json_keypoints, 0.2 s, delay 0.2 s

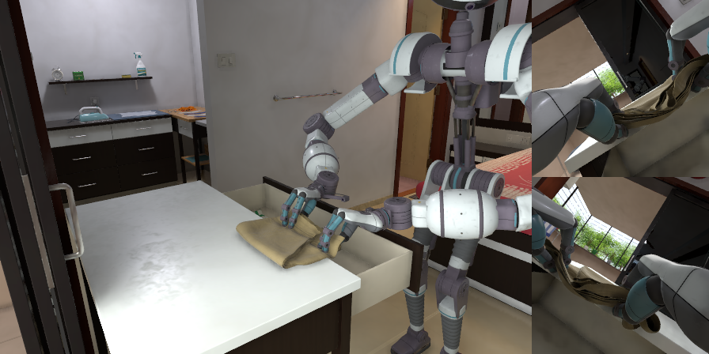R 721 -112 877, 71 19 -67, 65 17 74, 5, tips 21 42 154, 31 66 156, 6 68 155. L 727 63 873, 73 -13 -67, -66 11 -74, 0, tips 22 -45 154, 31 -63 155, 6 -63 155. Base. Camera 1387 784 1394, -51 -80 -30, -84 55 -3
{"right": {"points": [635.7, -134.5, 958.3, 713.2, -113.6, 868.2, 729.3, -109.4, 886.4], "thumb": [21.4, 41.5, 153.7], "index": [31.0, 65.7, 155.7], "middle": [5.9, 67.6, 154.9]}, "left": {"points": [639.0, 79.0, 953.2, 719.9, 63.9, 865.3, 733.1, 61.7, 880.2], "thumb": [22.3, -44.6, 154.3], "index": [31.2, -62.7, 155.0], "middle": [5.9, -63.3, 155.1]}, "base": [0.0, 0.0, 0.000]}

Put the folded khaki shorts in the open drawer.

{"right": {"points": [636.8, -134.5, 960.5, 715.6, -113.4, 872.0, 728.7, -110.0, 886.7], "thumb": [25.6, 79.7, 137.6], "index": [27.9, 39.7, 143.6], "middle": [6.7, 54.8, 148.6]}, "left": {"points": [640.3, 79.0, 956.8, 721.2, 63.9, 868.9, 734.5, 61.7, 883.7], "thumb": [26.4, -84.6, 136.7], "index": [27.6, -37.5, 142.7], "middle": [7.3, -50.7, 148.1]}, "base": [-0.1, 0.0, 0.000]}
